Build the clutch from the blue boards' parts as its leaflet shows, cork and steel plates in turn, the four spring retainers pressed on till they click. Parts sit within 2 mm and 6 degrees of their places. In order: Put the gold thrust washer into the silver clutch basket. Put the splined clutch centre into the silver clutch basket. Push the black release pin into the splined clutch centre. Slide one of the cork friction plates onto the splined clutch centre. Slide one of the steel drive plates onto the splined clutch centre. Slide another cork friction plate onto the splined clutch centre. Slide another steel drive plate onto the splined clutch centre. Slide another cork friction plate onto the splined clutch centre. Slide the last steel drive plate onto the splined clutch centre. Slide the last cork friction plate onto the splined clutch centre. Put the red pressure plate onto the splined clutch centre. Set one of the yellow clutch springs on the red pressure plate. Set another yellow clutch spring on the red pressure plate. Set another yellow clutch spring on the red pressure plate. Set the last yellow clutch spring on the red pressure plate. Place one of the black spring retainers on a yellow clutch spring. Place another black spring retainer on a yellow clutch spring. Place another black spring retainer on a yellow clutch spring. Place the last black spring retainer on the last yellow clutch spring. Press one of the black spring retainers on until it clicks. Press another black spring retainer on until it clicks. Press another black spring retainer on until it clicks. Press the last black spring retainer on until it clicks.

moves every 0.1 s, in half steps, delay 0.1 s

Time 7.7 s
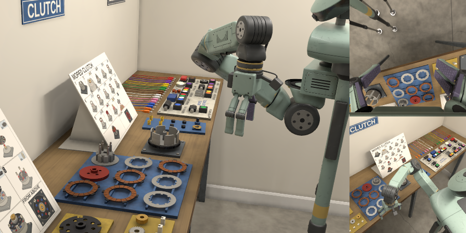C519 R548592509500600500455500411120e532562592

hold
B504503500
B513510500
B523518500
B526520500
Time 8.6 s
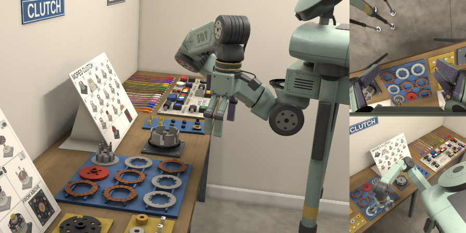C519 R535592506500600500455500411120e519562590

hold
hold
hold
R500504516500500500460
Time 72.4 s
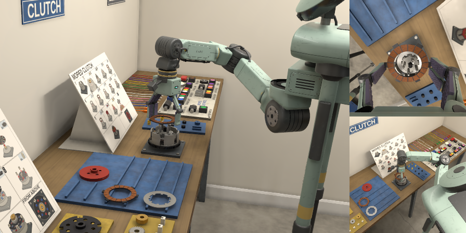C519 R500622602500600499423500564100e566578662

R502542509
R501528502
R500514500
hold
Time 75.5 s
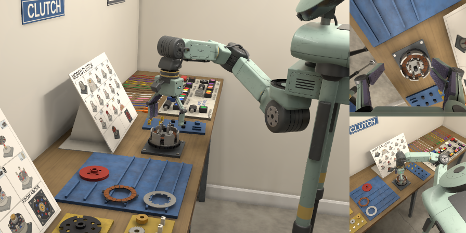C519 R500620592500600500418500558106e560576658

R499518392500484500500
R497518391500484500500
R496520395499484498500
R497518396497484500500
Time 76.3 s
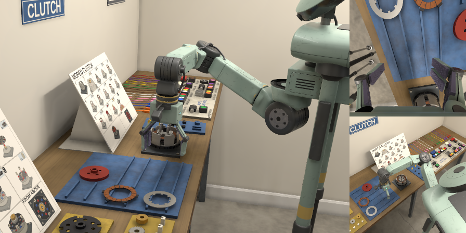C519 R500627548500600500407500538106e529572630

R499518395500484500500
R497520399498484501500
R497518402498486501500
R497516415498488501500
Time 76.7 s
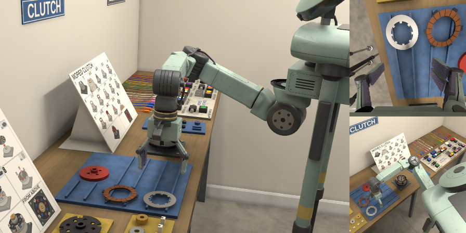C519 R499631525501600501404500526106e518574610

R497514433498490501500
R497516457498494501500
R499516477
R499512493
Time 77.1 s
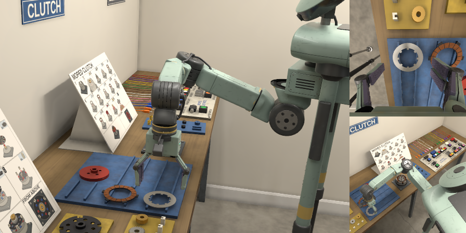C519 R499635507500600501402500518106e514576596

hold
hold
R498498501500498500500
hold
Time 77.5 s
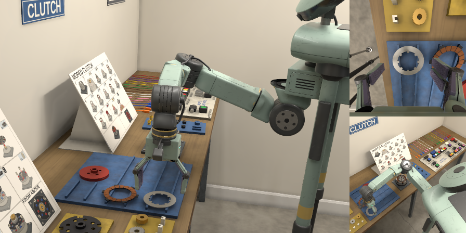C519 R498637506500600500402500518106e513577595

R500500500
hold
hold
R501510502500500500485
R500520503
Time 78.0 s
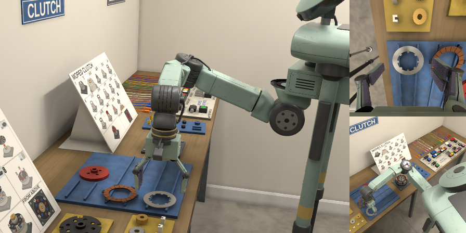C519 R498637506500600501401500517106e513577595

R498528501
R500530500499502498500
R501526502
R498518501500500500500
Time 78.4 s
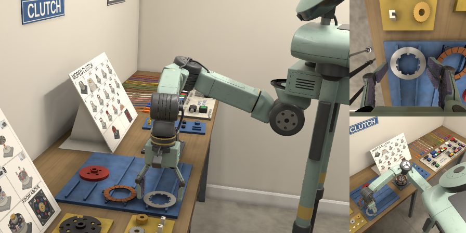C519 R498643507501600500402501518091e513580595

R500510500
hold
hold
hold
R500500500500500500494
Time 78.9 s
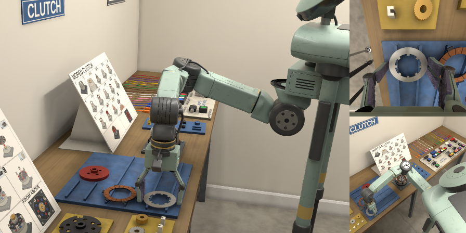C519 R498645507500600500402500517091e512581596

hold
hold
hold
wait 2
R500484500
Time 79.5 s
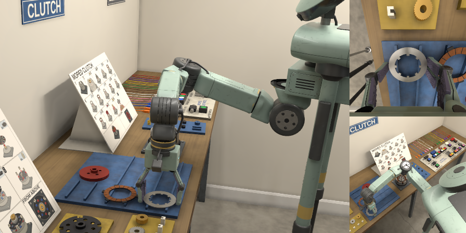C519 R498645507500600500402500517086e512581596

R500468506
R500456527
R501452555
R502460581500502500500
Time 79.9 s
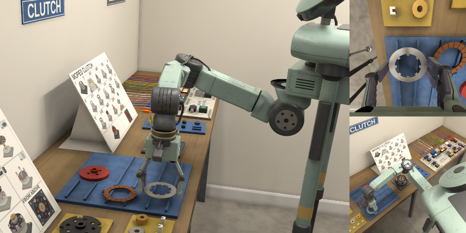C519 R498638511500600500402500517086e514578598

R501472595
R502478602
R502478602
R501478605
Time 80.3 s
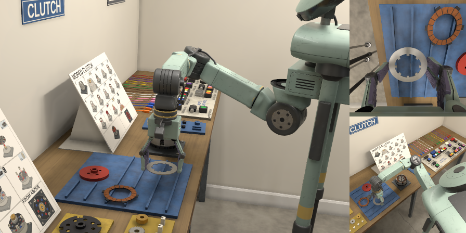C519 R499631532500600500402500518086e521575616

R503478601
R503478604502502499500
R500478603
R500476603
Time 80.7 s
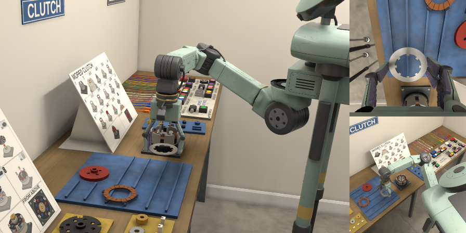C519 R499626554500600500402500519086e532575635

R502476602
R502480602
R500482603
R501486605502502499500
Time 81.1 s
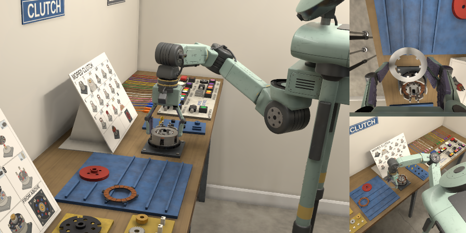C519 R500622573500600500402500519086e546576649

R502492602
R502498599e567508540
R501506589e566492530
R500526561501502502500e547500520
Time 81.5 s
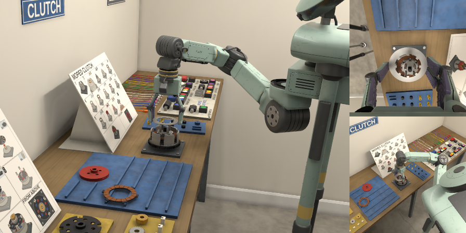C519 R500620599500600500402501520086e560580660

R501546528
R498544507
R498530501
hold
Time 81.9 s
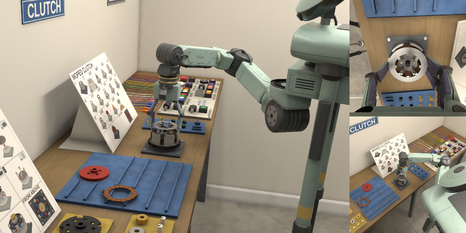C519 R500628605500600500402500521086e567582663

R502504499
hold
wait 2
R500502500
R500504500
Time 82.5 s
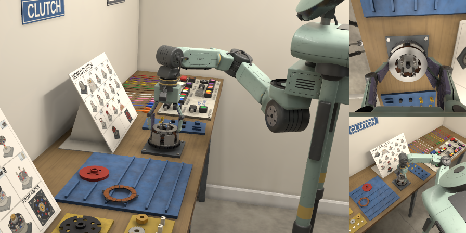C519 R500629604500600500402500521086e567583663

R500504500
hold
hold
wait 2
R500500500500500500507
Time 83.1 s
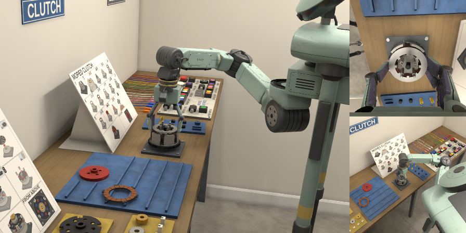C519 R500630604500600500402500521086e567583664

hold
hold
hold
hold
